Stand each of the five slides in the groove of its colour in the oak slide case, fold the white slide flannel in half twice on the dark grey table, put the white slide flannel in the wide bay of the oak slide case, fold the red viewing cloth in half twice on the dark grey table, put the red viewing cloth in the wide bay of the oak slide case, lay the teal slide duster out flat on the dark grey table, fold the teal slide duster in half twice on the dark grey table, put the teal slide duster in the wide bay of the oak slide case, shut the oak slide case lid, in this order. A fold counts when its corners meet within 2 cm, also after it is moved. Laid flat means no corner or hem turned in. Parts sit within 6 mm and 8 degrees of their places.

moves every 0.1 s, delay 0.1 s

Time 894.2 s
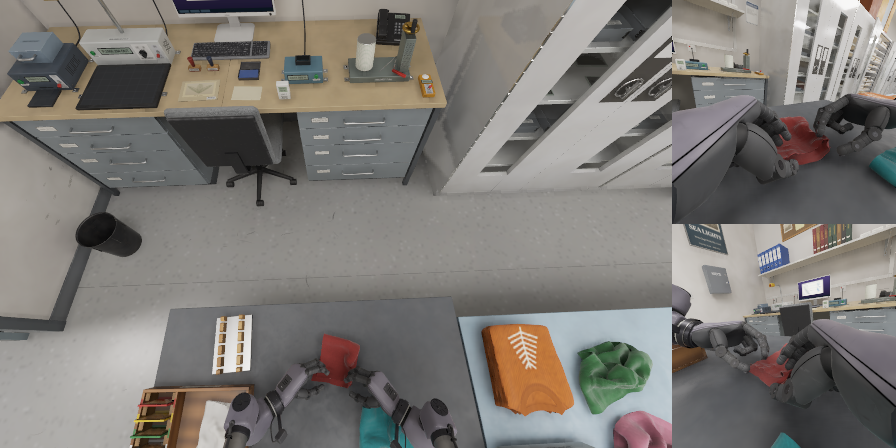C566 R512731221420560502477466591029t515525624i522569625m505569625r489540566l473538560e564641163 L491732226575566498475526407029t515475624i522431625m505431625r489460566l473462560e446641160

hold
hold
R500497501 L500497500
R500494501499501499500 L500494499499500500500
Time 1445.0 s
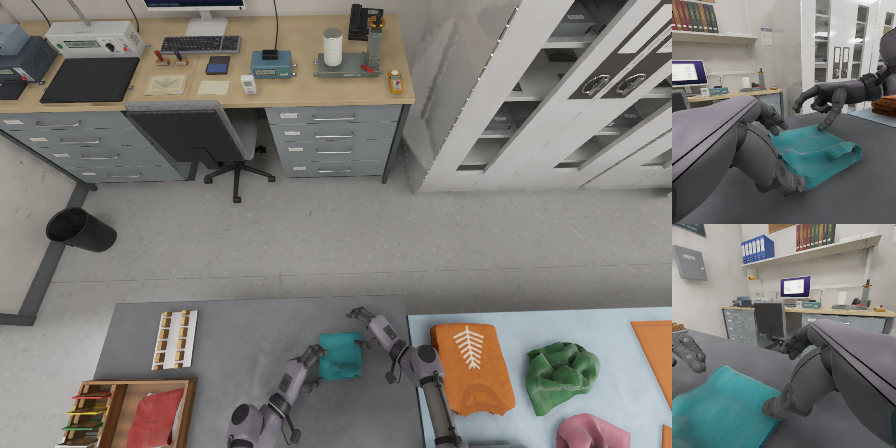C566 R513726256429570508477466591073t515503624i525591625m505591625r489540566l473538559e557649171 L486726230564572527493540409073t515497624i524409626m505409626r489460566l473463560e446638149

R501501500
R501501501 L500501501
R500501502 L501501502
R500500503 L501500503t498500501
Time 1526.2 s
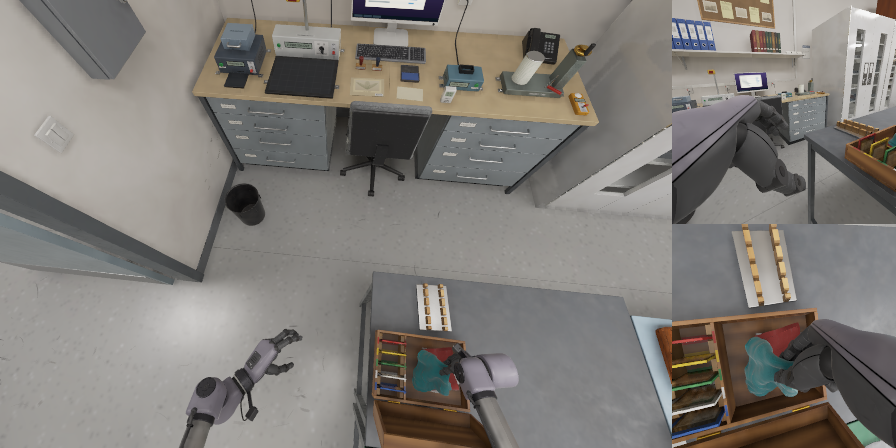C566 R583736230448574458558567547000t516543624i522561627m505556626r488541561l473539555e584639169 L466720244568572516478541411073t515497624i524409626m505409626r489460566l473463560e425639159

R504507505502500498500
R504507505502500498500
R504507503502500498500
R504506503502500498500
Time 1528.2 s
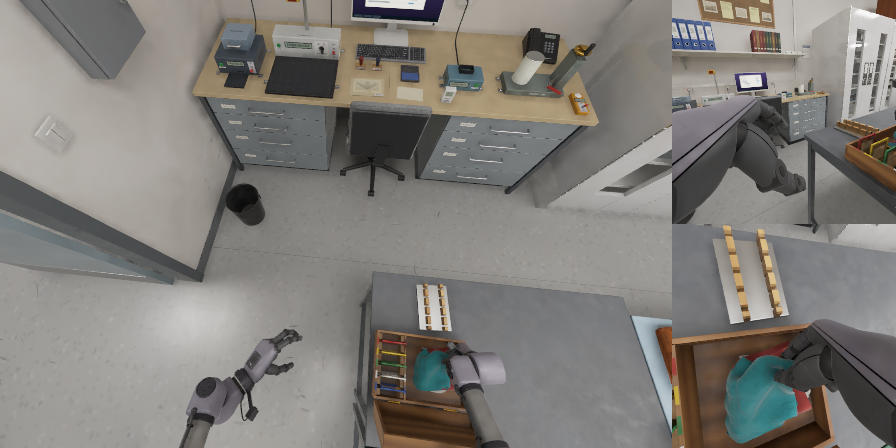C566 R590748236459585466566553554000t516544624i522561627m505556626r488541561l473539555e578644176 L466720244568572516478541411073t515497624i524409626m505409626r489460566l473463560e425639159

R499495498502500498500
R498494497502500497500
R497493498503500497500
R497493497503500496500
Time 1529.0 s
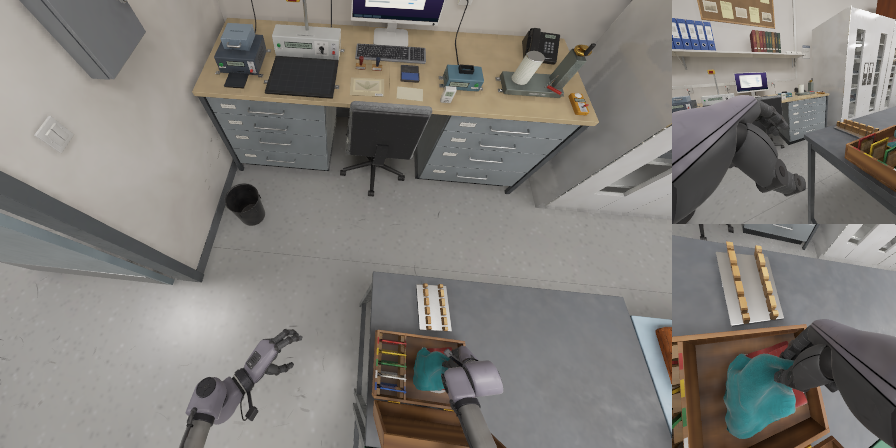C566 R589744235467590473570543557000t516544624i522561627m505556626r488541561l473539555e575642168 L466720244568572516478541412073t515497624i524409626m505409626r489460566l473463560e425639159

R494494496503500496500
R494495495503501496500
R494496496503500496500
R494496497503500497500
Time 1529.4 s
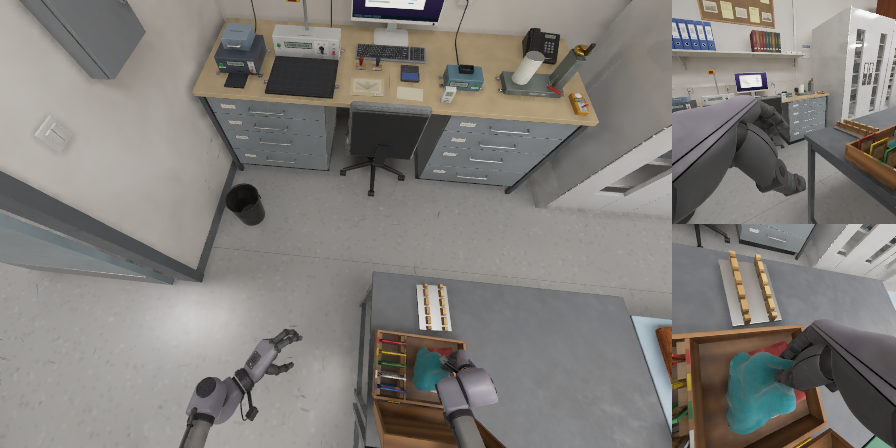C566 R587741233472593477572536559000t516544624i522561627m505556626r488541561l473539555e570640163 L466720244568572516478541411073t515497624i524409626m505409626r489460566l473463560e425639159

R495497497502500498500
R498499498502500498500
R499500500501500499500
hold
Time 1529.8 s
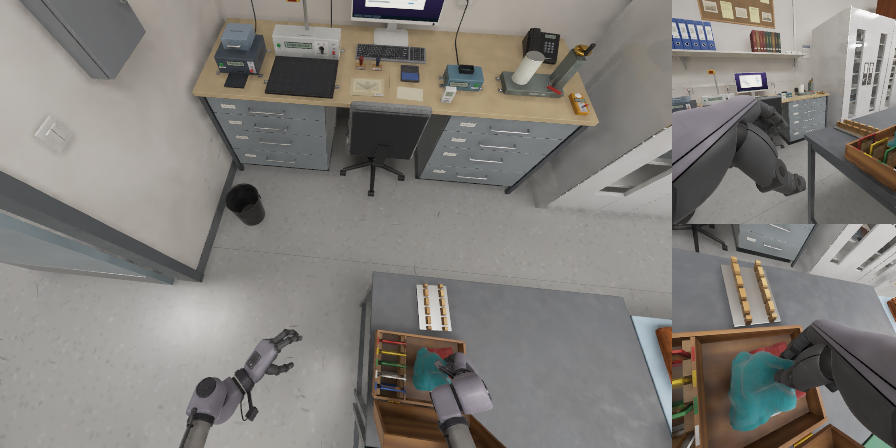C566 R585740232476595481574531560000t516544624i522561627m505556626r488541561l473539555e567639161 L466720244568572516478541411073t515497624i524409626m505409626r489460566l473463560e425639159

hold
R502500500499500501500
R504501501
R505501503499500502500
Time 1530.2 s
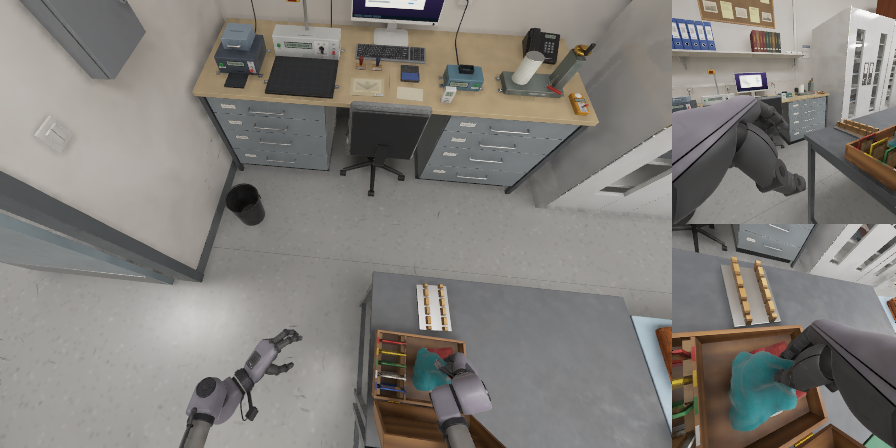C566 R585740232476595480573531560000t516544624i522561627m505556626r488541561l473539555e568639161 L465720244568572516478541411073t515497624i524409626m505409626r489460566l473463560e425639159

R505501503498500502500
R506501504498500502500
R506502503498500502500
R506502503498500502500
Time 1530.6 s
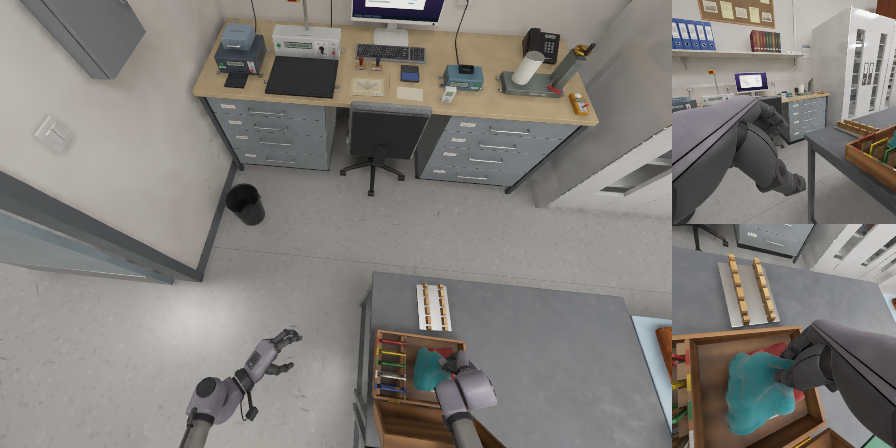C566 R587741233473594478573535559000t516544624i522561627m505556626r488541561l473539555e571640163 L466720244568572516478541411073t515497624i524409626m505409626r489460566l473463560e425639159

R507503503498500503500
R507503503498500503500
R507503504498500502500
R506504504498500502500
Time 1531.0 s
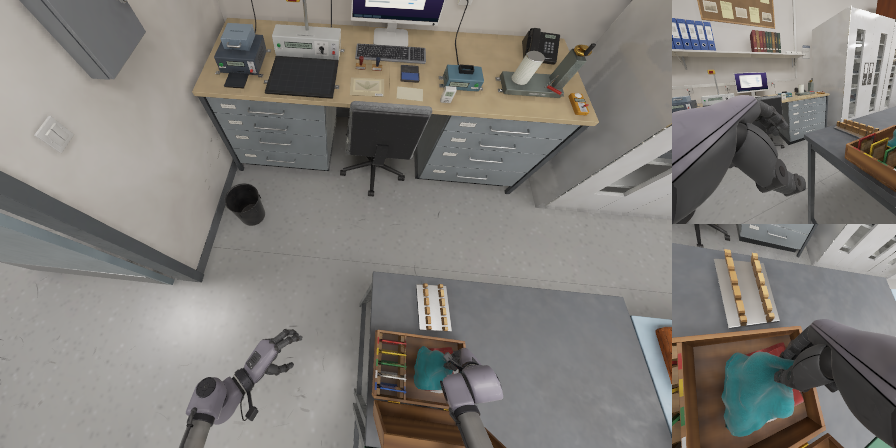C566 R590742234469592475571540558000t516544624i522561627m505556626r488541561l473539555e575640166 L466720244568572516478541411073t515497624i524409626m505409626r489460566l473463560e425639159

R506504503498500503500
R507504503498500503500
R507505503497500503500
R505505503497500503500
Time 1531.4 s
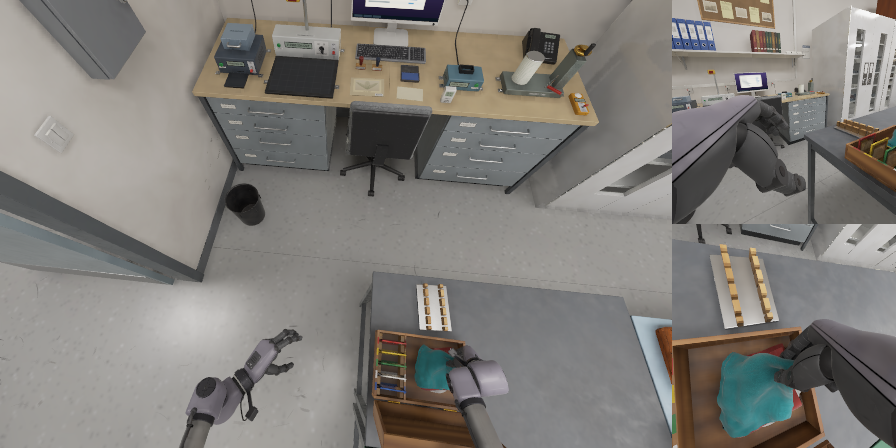C566 R593744236466590472569544557000t516544624i522561627m505556626r488541561l473539555e578641169 L466720244568572516478541411073t515497624i524409626m505409626r489460566l473463560e425639159

R504505503498500502500
R504505502498500502500
R504506501498500502500
R504505502499500502500
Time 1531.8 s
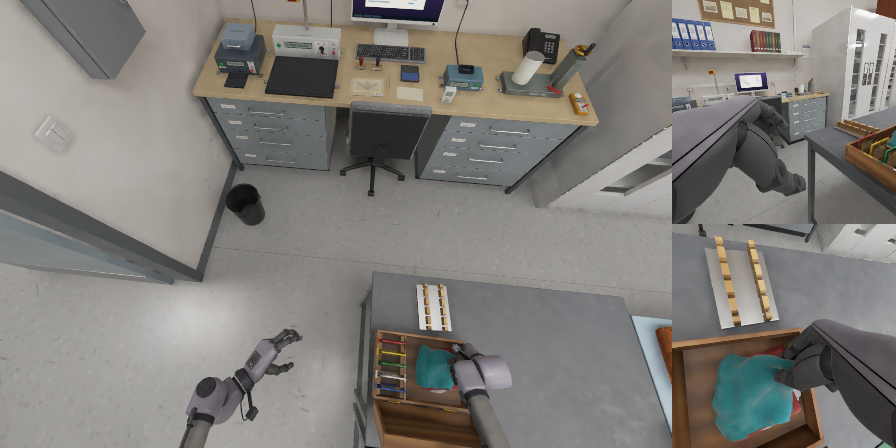C566 R594746236462587469568549555000t516544624i522561627m505556626r488541561l473539555e581643173 L465720244568572516478541411073t515497624i524409626m505409626r489460566l473463560e425639159

R503505501499500502500
R502505501498500502500
R502504501
R501502501
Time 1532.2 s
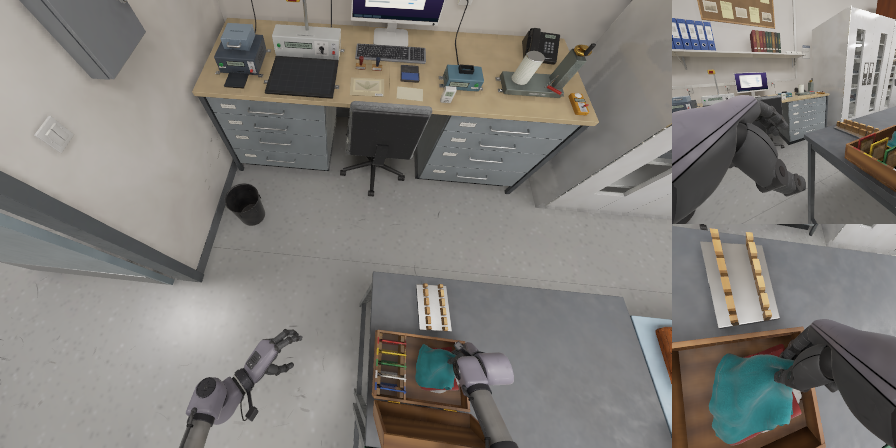C566 R596748237459585467566552554000t516544624i522561627m505556626r488541561l473539555e582644176 L466720244568572516478541411073t515497624i524409626m505409626r489460566l473463560e425639159

hold
hold
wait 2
R499500500 B500499500
R497500500 B499497501
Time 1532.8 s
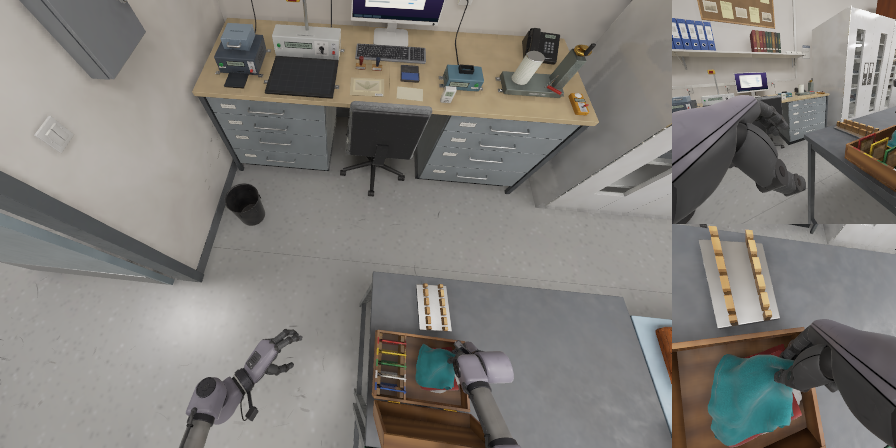C566 R596749237459585467566553554000t516544624i522561627m505556626r488541561l473539555e582644177 L466720244568572516478541411073t515497624i524409626m505409626r489460566l473463560e425639159

R496500500 B499496501
R496500500 B498495501
R494500501 B498494501
R493500501500501501500 B498492502
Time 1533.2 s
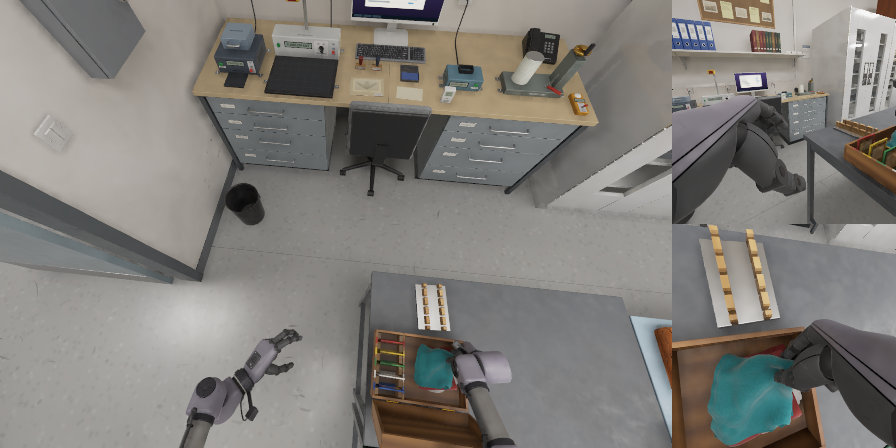C566 R594749237459585467566552554000t516544624i522561627m505556626r488541561l473539555e581644177 L466719244568572516478541412073t515497624i524409626m505409626r489460566l473463560e425639159

R492500501 B498491502
R491500502 B497490502
R490500501 B497489503
R489500501 B497489503
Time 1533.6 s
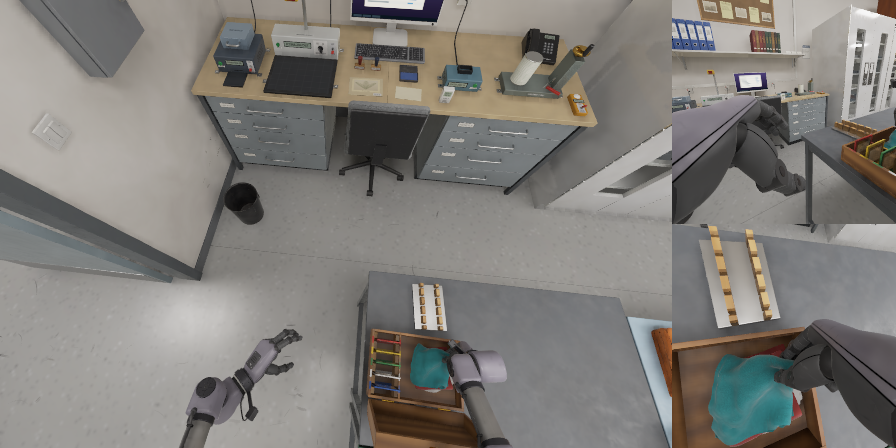C566 R594748237458585467566553553000t516544624i522561627m505556626r488541561l473539555e581644176 L469718244568572516477541412073t515497624i524409626m505409626r489460566l473463560e428638159

R488500502500501500500 B496488503
R487500501 B496487503
R488500501 B496486503
R487500502500501500500 B496485503
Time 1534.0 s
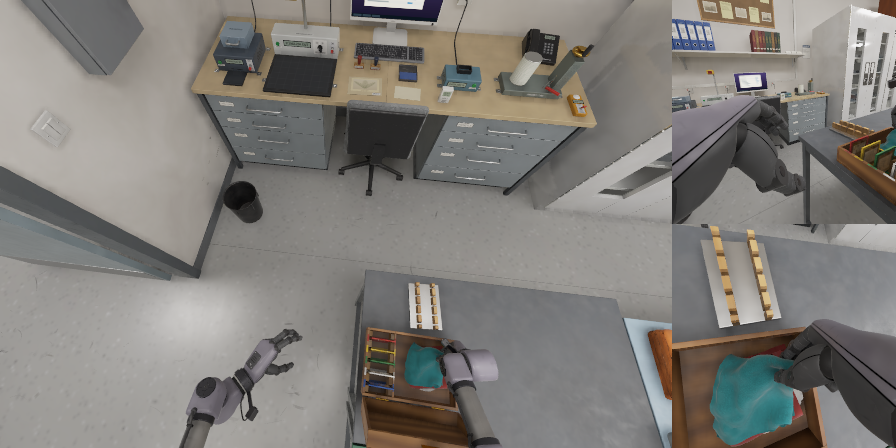C566 R583748236458585468567553552000t516544624i522561627m505556626r488541561l473539555e572645175 L463718243568572516477541412073t515497624i524409626m505409626r489460566l473463560e422638158

R485500503 B495484504
R486500502 B495484504
R485500502500501500500 B495484504
R485500502 B495484504
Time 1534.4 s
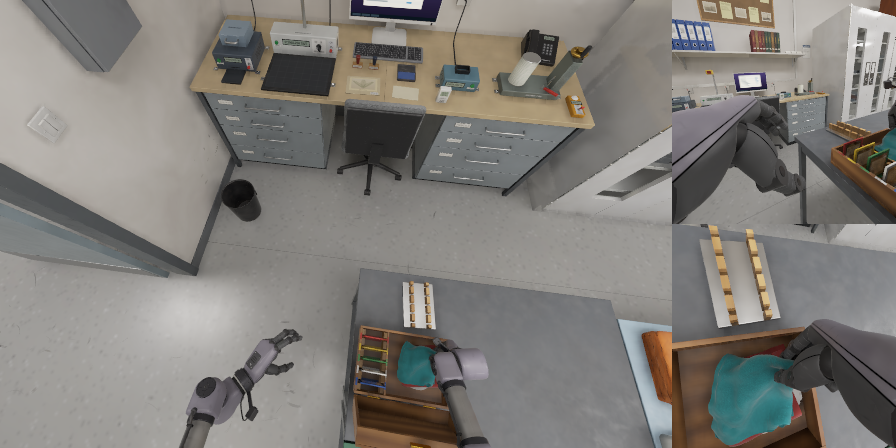C565 R584744236457585468568553551000t516544624i522561627m505556626r488541561l473539555e572643173 L470715243568572515476541412073t515497624i524409626m505409626r489460566l473463560e427635159

R484500502 B495484504
R485500502500501500500 B496484504
R485500503 B496484504
R485500503 B495484504
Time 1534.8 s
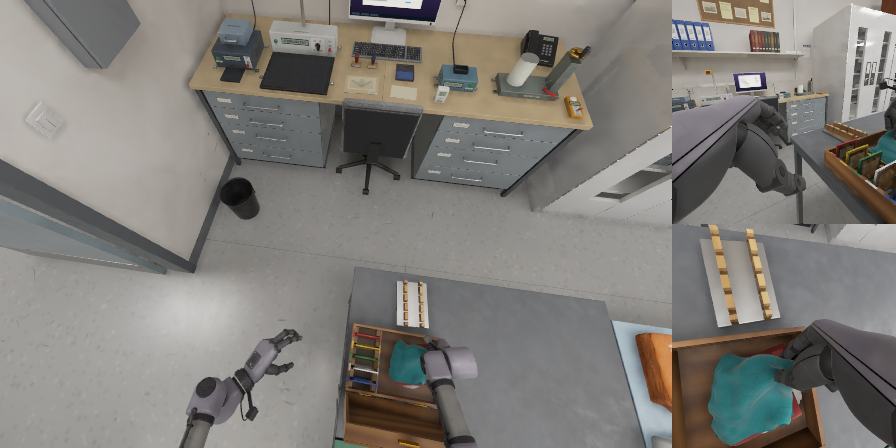C566 R576749236458585468568553551000t516544624i522561627m505556626r488541561l473539555e566648173 L468720241568572516478541412073t515497624i524409626m505409626r489460566l473463560e428640156

R486500501 B495484503
R485500501500501500500 B496485503
R486500503 B496485504
R487500503 B496486504
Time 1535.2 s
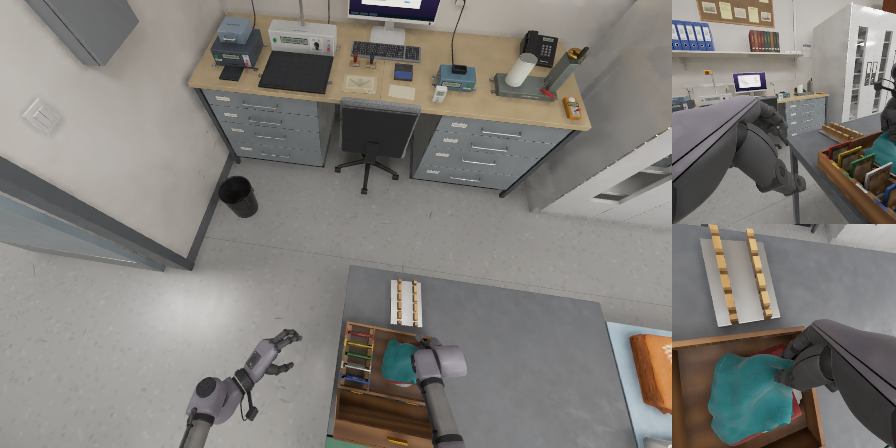C566 R569748239458585469568553550000t516544624i522561627m505556626r488541561l473539555e561648174 L468719242568572516478541412073t515497624i524409626m505409626r489460566l473463560e428639157

R488500501500501500500 B496487503
R488500502 B496487503
R489500502 B496488503
R490500502 B497489503
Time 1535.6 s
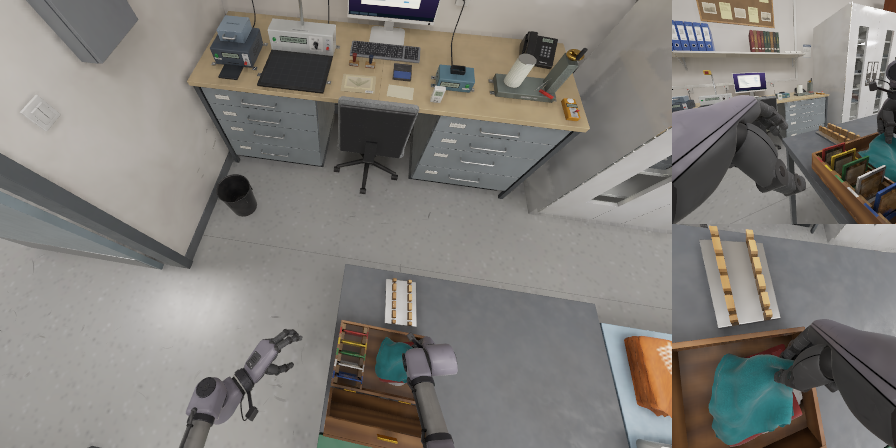C566 R566746242457585470569553549000t516544624i522561627m505556626r488541561l473539555e558646177 L470717245568572515477541412073t515497624i524409626m505409626r489460566l473463560e430637160

R490500501 B497490502
R492500502500501500500 B497491502
R494500501 B498492502
R494500501 B498494501
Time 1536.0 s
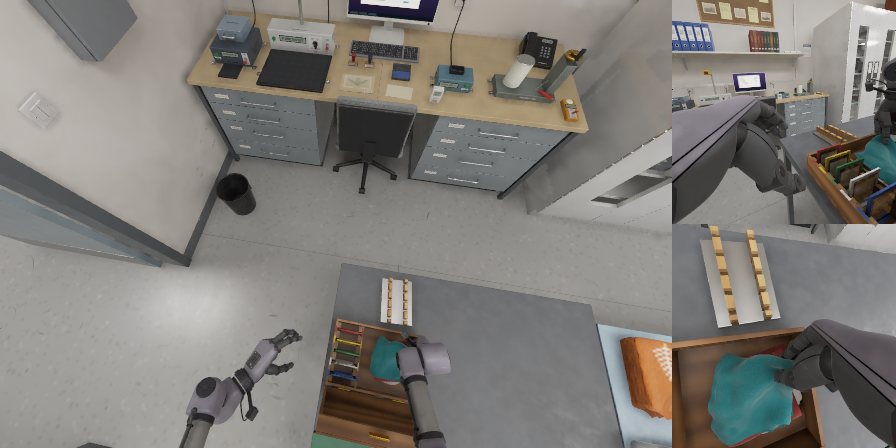C566 R558746242457585469569553549000t516544624i522561627m505556626r488541561l473539555e551646178 L466717244568572516478541411073t515497624i524409626m505409626r489460566l473463560e426637159

R495500502 B498495501
R496500500 B499496501
B500497501
R498500501
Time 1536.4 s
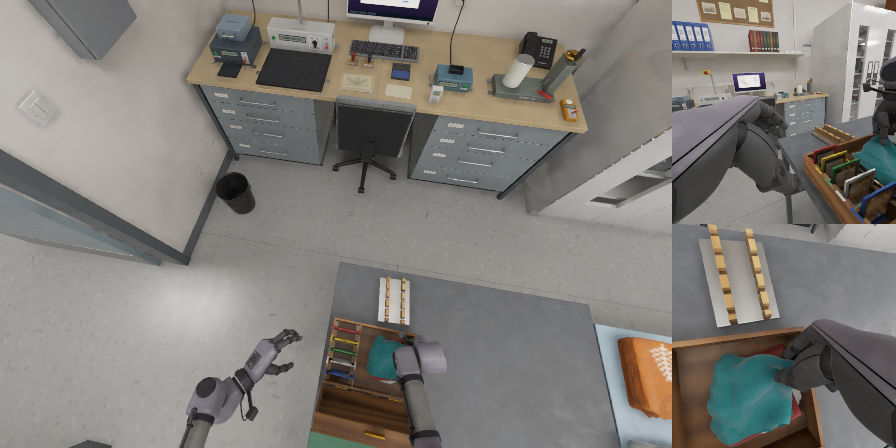C565 R560750245457585469569553550000t516544624i522561627m505556626r488541561l473539555e554650180 L470721245568572517479541411073t515497624i524409626m505409626r489460566l473463560e431641160

hold
hold
hold
hold
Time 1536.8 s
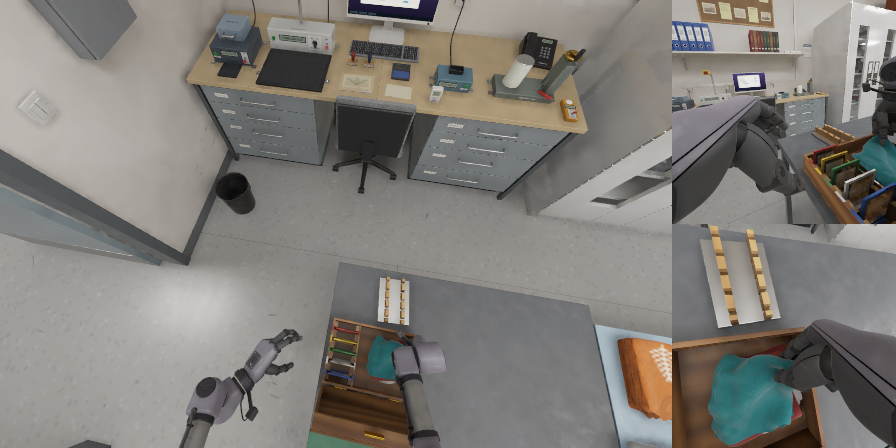C566 R557748240457585470570553549000t516544624i522561627m505556626r488541561l473539555e550648175 L468719241568572516477541412073t515497624i524409626m505409626r489460566l473463560e427639157

L505500504501501501500
L511501508502503501500
L516501511502504501500
L517501512502504502500
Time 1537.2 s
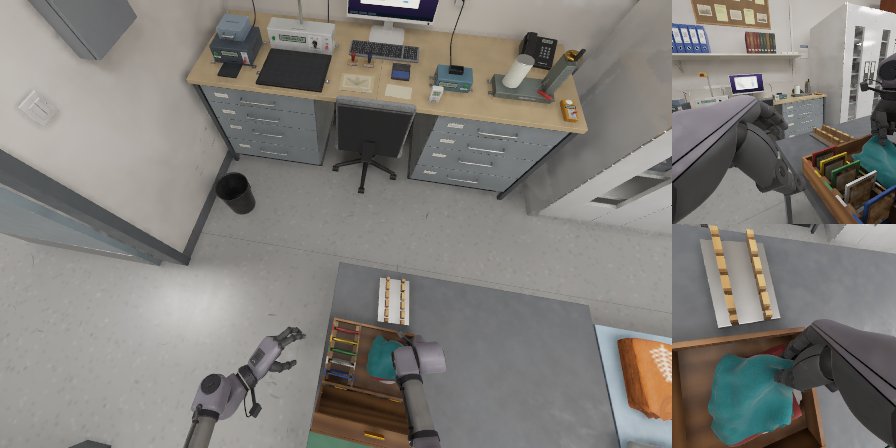C566 R557748240457585470570553549000t516544624i522561627m505556626r488541561l473539555e550648175 L471720244568572515474542413073t515497624i524409626m505409626r489460566l473463560e429640158

L519501512503504502500
L520501513504505503500
L522502513503505503500
L523502514503505503500
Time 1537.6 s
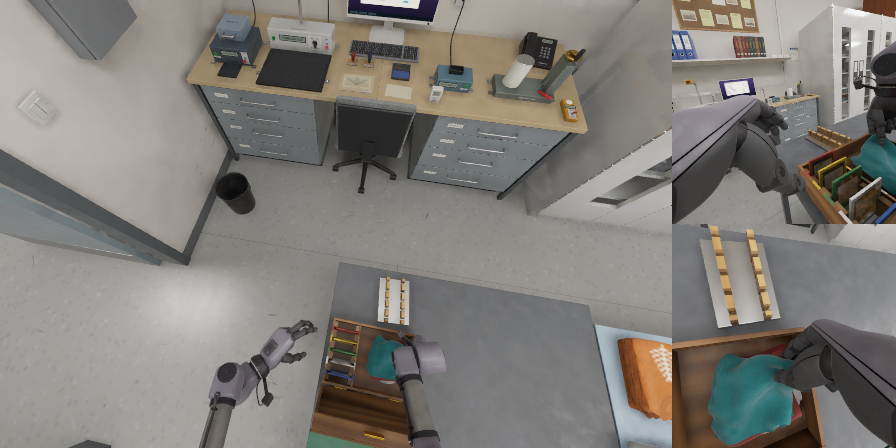C566 R557749240457585470570553549000t516544624i522561627m505556626r488541561l473539555e550648175 L479720249566574514467545417073t515497624i524409626m505409626r489460566l473463560e438644162

L524503513503506502500
L522503512503506502500
L522503511504505503500
L522504510503505503500
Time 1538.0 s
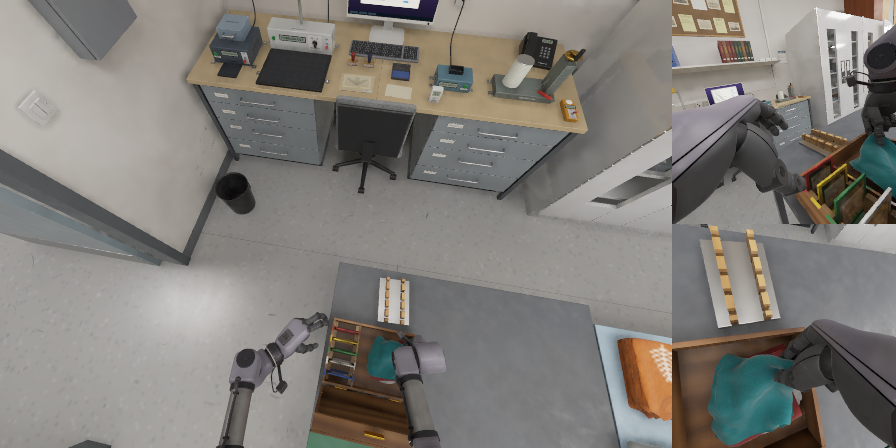C566 R557749240457585470570553549000t516544624i522561627m505556626r488541561l473539555e550648175 L489722254564576512459548422073t515497624i524409626m505409626r489460566l473463560e447647168

L521504510503505502500
L519504509503504502500
L517503507502504502500
L514503505502503502500
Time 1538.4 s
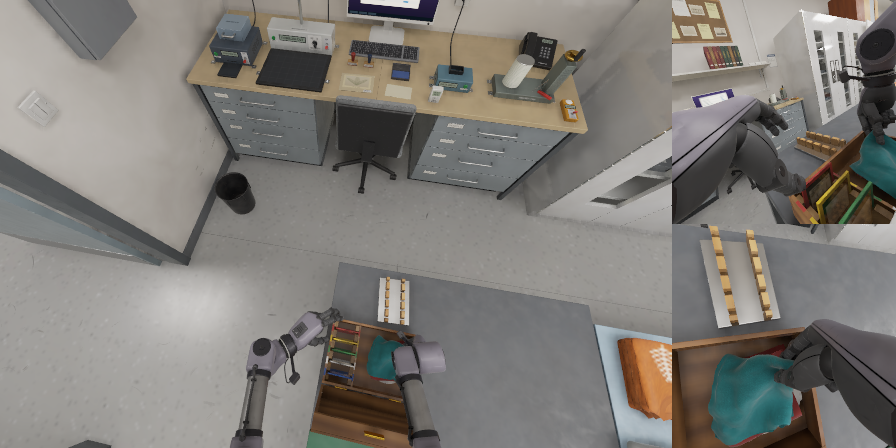C566 R557749240457585470570553549000t516544624i522561627m505556626r488541561l473539555e550648175 L498723258563577511452550428073t515497624i524409626m505409626r489460566l473463560e455649174

L508502504
hold
hold
hold
Rt499498499
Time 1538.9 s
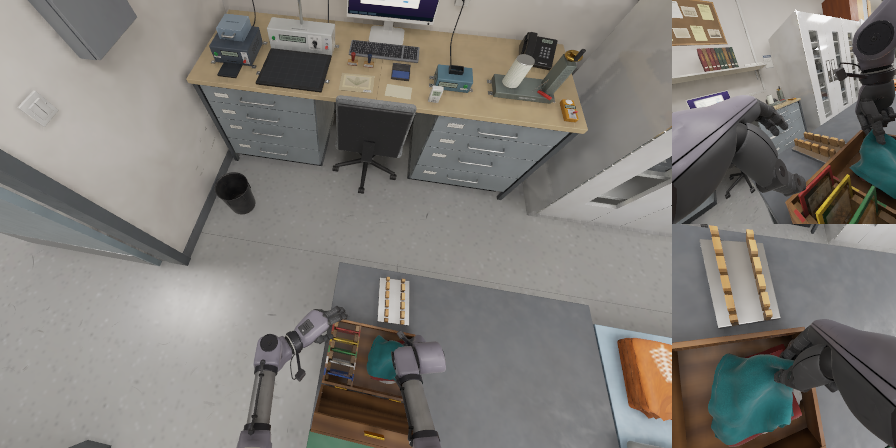C566 R557748240457585470570553549000t516544624i522561627m505556626r488541561l473539555e550648175 L501724260562578511450550429073t515497624i524409626m505409626r489460566l473463560e459649176

hold
Rt499498499
Rt498496499i500498499
Rt498494500
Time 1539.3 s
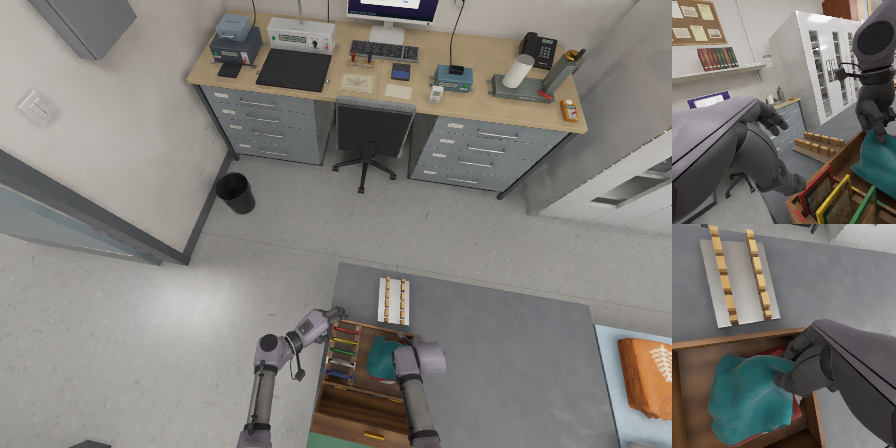C566 R557748240457585470570553549001t515540624i521559627m505553625r488541561l473539555e550648175 L501724260562578511450550429073t515497624i524409626m505409626r489460566l473463560e459649176

Rt498493500i500498499
Rt498491501
Rt498491501
Rt498491500i500499500
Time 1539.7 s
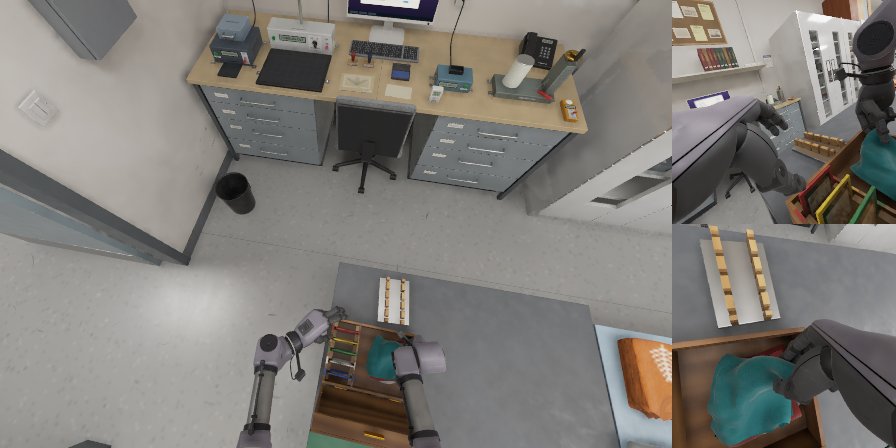C566 R557748240457585470570553549008t513530624i521557626m505551624r488541561l473539555e550648175 L501724260562578511450550429073t515497624i524409626m505409626r489460566l473463560e459649176

Rt498492500
hold
hold
R501499501
R503498502
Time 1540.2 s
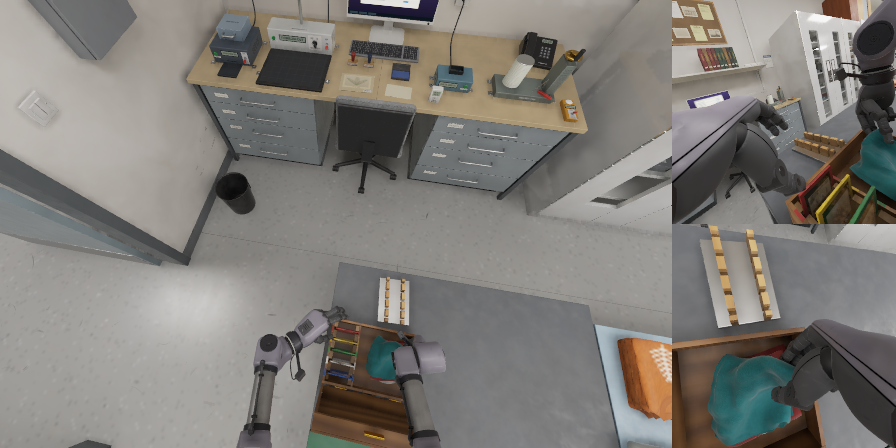C566 R557748240457585470570553549017t511521624i521556626m505551624r488541561l473539555e550648175 L501724260562578511450550429073t515497624i524409626m505409626r489460566l473463560e459649176

R505498503
R505498503
R505497504
R505497504
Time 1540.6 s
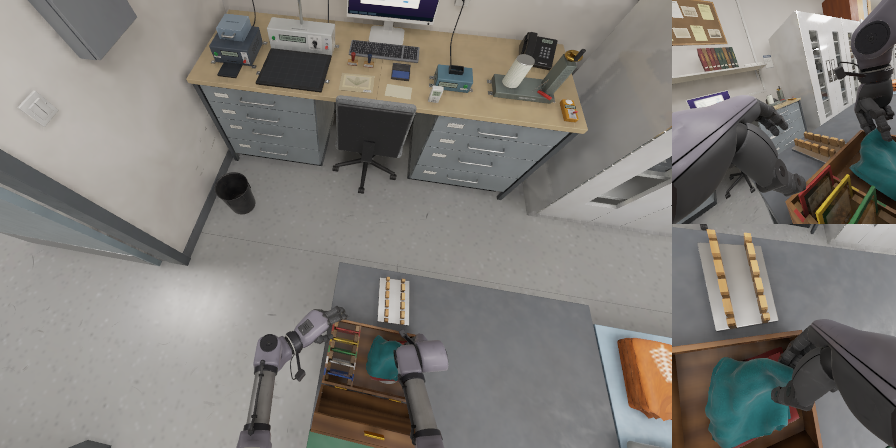C566 R558748241457585470570553549017t511521624i521556626m505551624r488541561l473539555e551649175 L501724260562578511450550429073t515497624i524409626m505409626r489460566l473463560e459649176

R506497504
R506496503
R505495503
R505495503
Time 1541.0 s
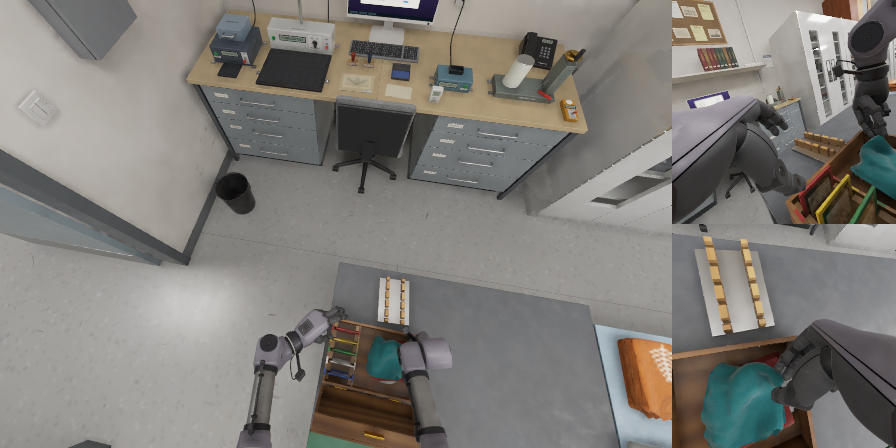C566 R561746242457585470570553549017t511521624i521556626m505551624r488541561l473539555e553649176 L501724260562578511450550429073t515497624i524409626m505409626r489460566l473463560e458649176

R505496504
R505496504
R504496503
R504496502
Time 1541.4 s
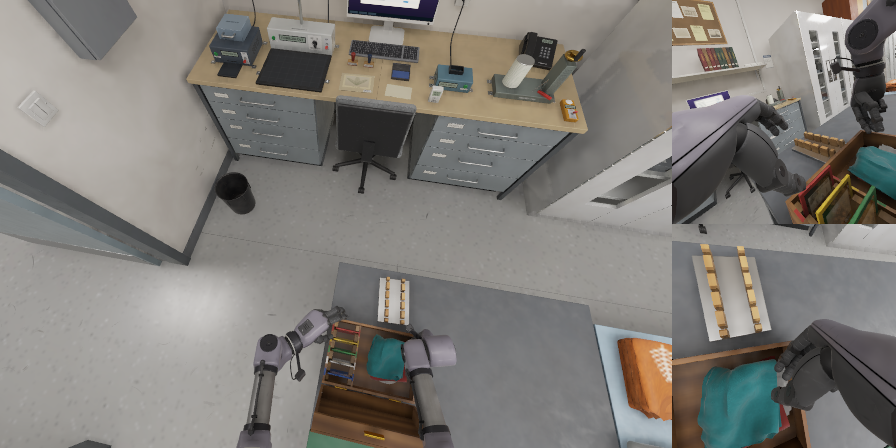C566 R563744244457585470570553549017t511521624i521556626m505551624r488541561l473539555e555649176 L501724260562578511450550429073t515497624i524409626m505409626r489460566l473463560e458649176

R504496502
R503497502
R501498501
hold
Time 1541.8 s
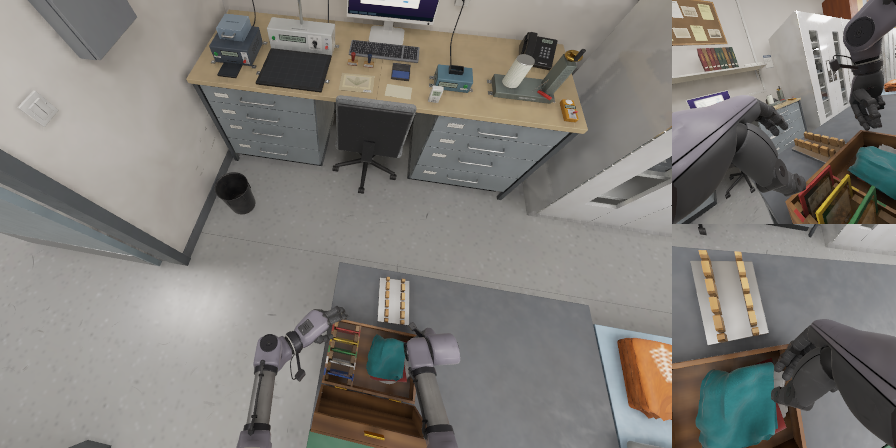C566 R564743245457585470570553549017t511521624i521556626m505551624r488541561l473539555e556649176 L501724260562578511450550429073t515497624i524409626m505409626r489460566l473463560e458649176

R500500500
hold
B500500499
B499499490
B497496474
B495494457
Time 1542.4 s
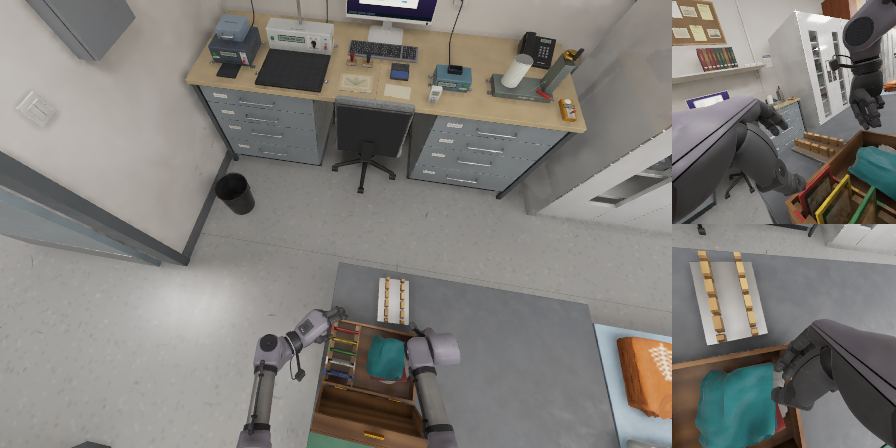C566 R566741246457585470570553548017t511521624i521556626m505551624r488541561l473539555e558648177 L502723260562578511450550430073t515497624i524409626m505409626r489460566l473463560e460648177

B493492444
B492492438
B492492436
B493492442
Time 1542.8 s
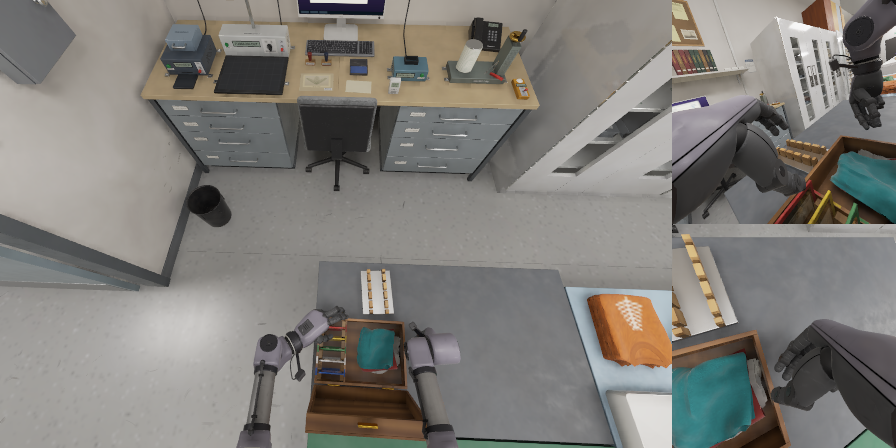C566 R561738246456585470570553548017t511521624i521556626m505551624r488541561l473539555e551645177 L497720262562578510449550430073t515497624i524409626m505409626r489460566l473463560e454645179

B495493454
B497496469
B499499486
hold
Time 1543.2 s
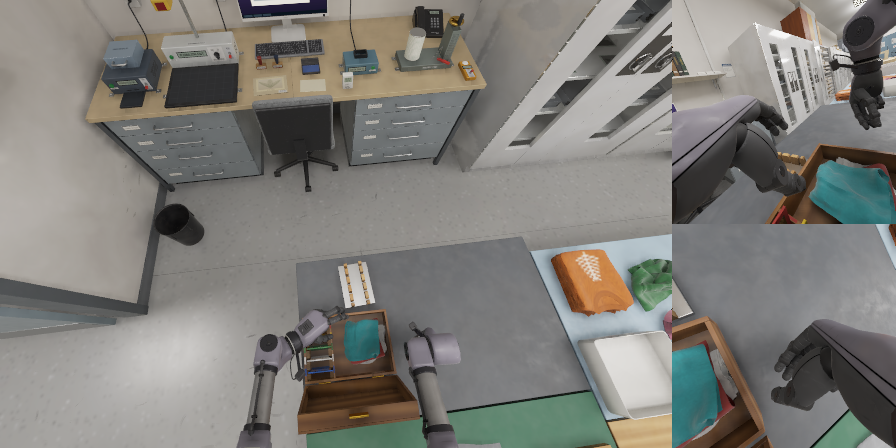C566 R565740244456585470570553548017t511521624i521556626m505551624r488541561l473539555e556646176 L501721259562578511449550430073t515497624i524409626m505409626r489460566l473463560e458647176

hold
hold
hold
R501498498502500502500t504510500i501507500m500512502r500499505l500499504 L496499500
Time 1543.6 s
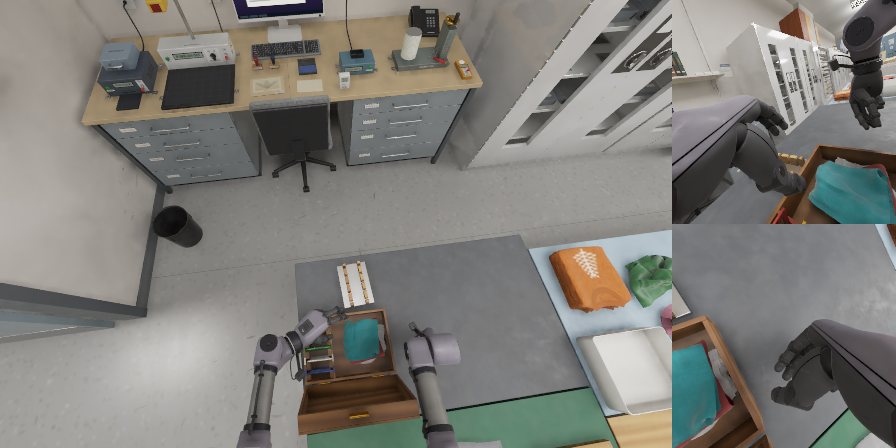C566 R564740245457585470569553549017t511521624i521556626m505551624r488541561l473539555e556646176 L500721260562578512450550429073t515497624i524409626m505409626r489460566l473463560e458647176

R503495496503500504500t504507500i501510500m500515502 L493498499
R504494494504499505500t504501500i501512500m500516501 L491498498
R503493495505499505500t502493500i501511500m500513500 L490498499500499500500
R503493494505499506500t501490500i501511500m500511500 L489498499
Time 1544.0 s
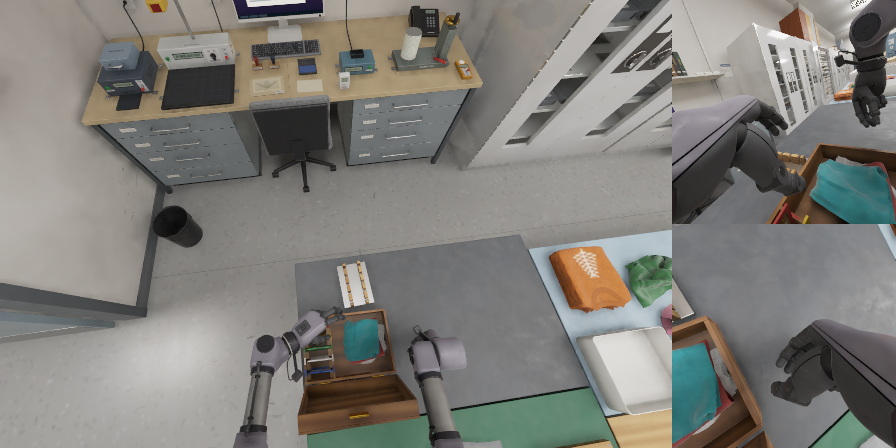C566 R565738244453584473567554551023t514527625i522565626m505565625r489540566l473538559e559645173 L498721259562578511450550429073t515497624i524409626m505409626r489460566l473463560e456647175

R504493494505500506500t500489500i501511500m500511500 L489498498
R505492494506500506500t500489500i501511500m500511500 L488498499501500501500
R503491493506499507500t500489500i501511500m500511500 L487498499
R503491493506499507500t500489500i501511500m500511500 L486498498500499500500
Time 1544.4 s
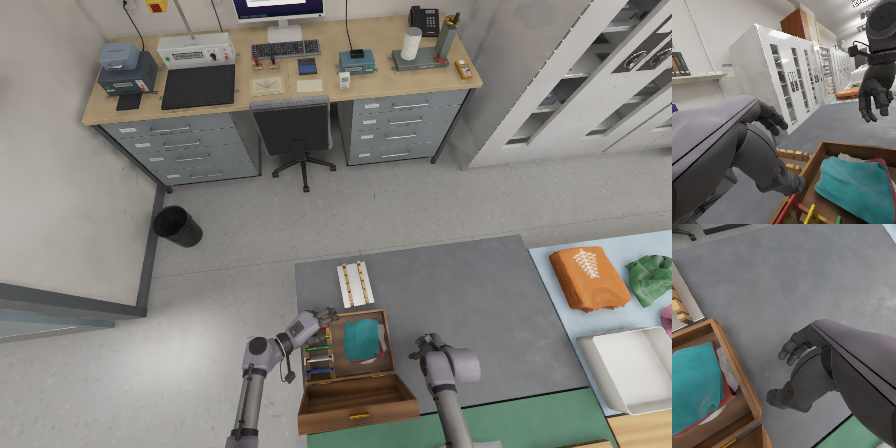C566 R566735242447582478562555555047t515516625i523578626m505578625r489540566l473538559e566642167 L494720259561578512451550429073t515497624i524409626m505409626r489460566l473463560e452647173

R503491493507500508500t500490500i501510500m500510500 L486498498500499500500
R504491491507500508500 L485498498
R504491491507499508500 L486498498500499500500
R503491491507499508500 L485498498
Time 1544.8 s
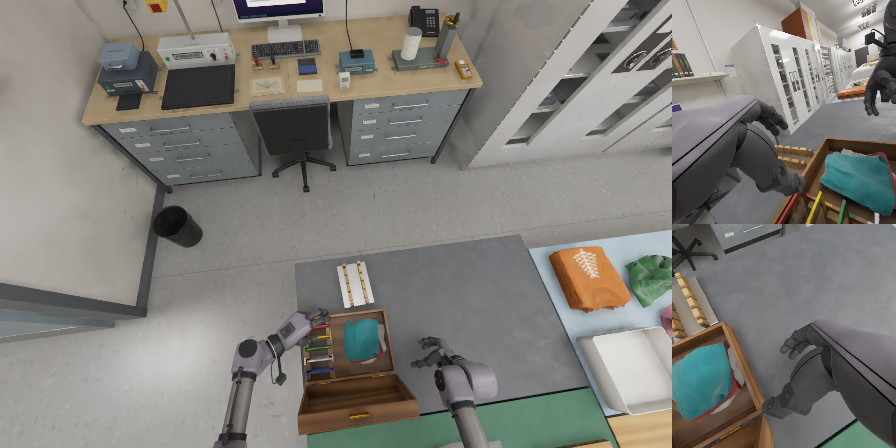C566 R567731239437577486555556562076t515502625i525592626m505593625r489540566l473538559e574637160 L487719258561578513451550429073t515497624i524409626m505409626r489460566l473463560e447646172

R503491491507499508500t500499500 L485498498500499501500
R503491491507499509500 L484499498
R503491491508499509500 L484499498
R502491490508499509500 L483499498501499500500
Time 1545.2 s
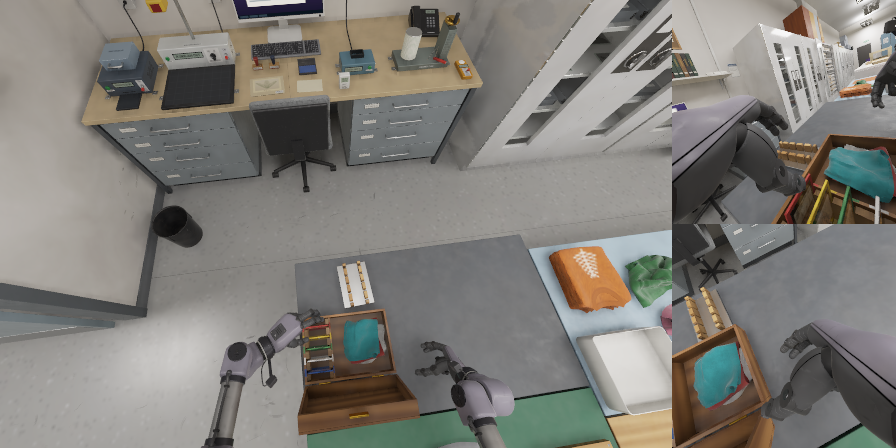C566 R568726235429570493547555569078t515500625i525593626m505593625r489540566l473538559e584630155 L480718257560579514451549428073t515497624i524409626m505409626r489460566l473463560e441645170

R501491489508499509500 L483499497
R501491489508499509500 L484500497
R501491489507500509500 L484500498
R501491489507500509500 L483500498500499501500
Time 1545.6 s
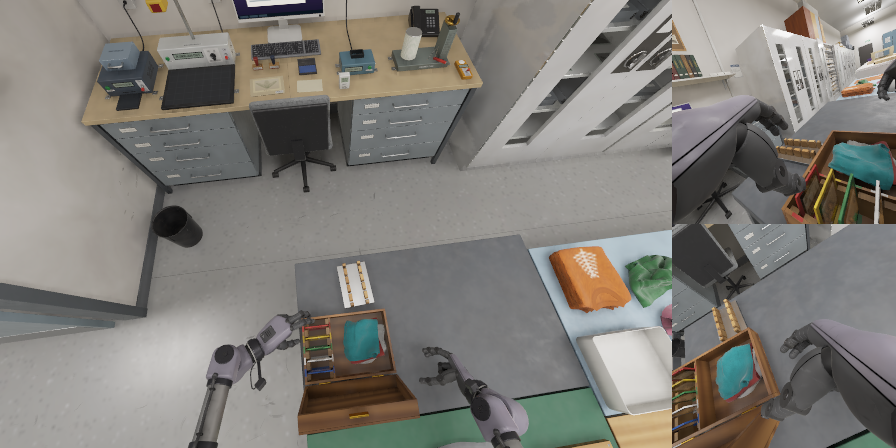C566 R568722231420560500539552576078t515500625i525593626m505593625r489540566l473538559e594623153 L473718256560579515452550428073t515497624i524409626m505409626r489460566l473463560e433644169

R500491489507499509500 L483500497
R499492489507499509500 L484500497
R498492489508499510500 L484501498501499500500
R498491489508499510500 L483501497
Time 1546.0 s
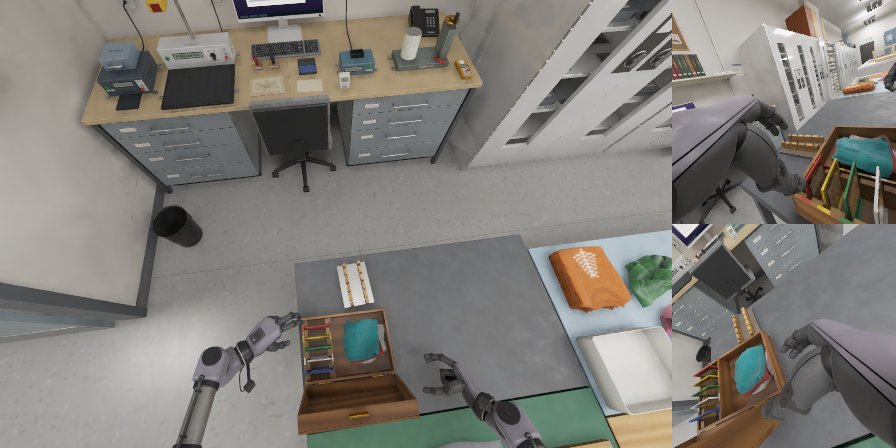C566 R568718226413549505532548582078t515500625i525593626m505593625r489540566l473538559e604617155 L466718255559579515452550428073t515497624i524409626m505409626r489460566l473463560e426643168

R499491491508499509500 L484501496
R498492491507499509500 L484501496500499501500
R498492491507499509500 L485501496
R497493490507499509500 L485501496
